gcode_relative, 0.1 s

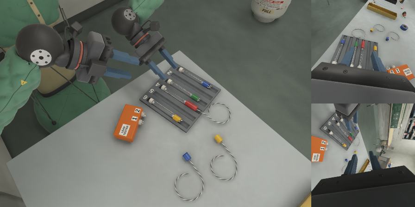R 754 78 278, 40 70 -59, 11 60 79, 36. L 741 228 122, 83 12 -55, 14 -99 0, 50. Camera 1091 -120 746, -39 32 -86, 68 73 -4

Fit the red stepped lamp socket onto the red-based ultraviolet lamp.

M2
